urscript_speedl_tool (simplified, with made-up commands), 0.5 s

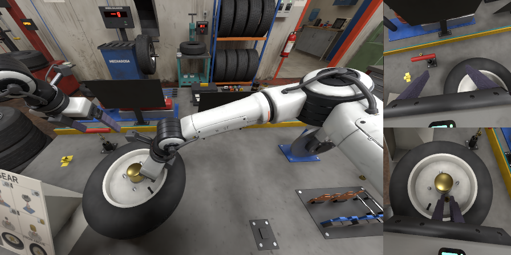R -151 441 232, -41 91 13, 29 0 96, 16. L -341 326 346, 0 91 42, 100 0 0, 118. Base. Head 0 43. Camera 1367, 0 68 73, 100 0 0

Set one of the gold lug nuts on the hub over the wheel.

right: speedl(in_tool([0.000, 0.000, 0.000, 0.00, 0.00, 0.00]), a=5)
right: rq_move(201)
left: speedl(in_tool([0.000, 0.000, 0.000, 0.00, 0.00, 0.00]), a=5)
left: rq_move(20)
set_base([0.000, 0.000, 0.000])
set_head([0.00, 0.00])
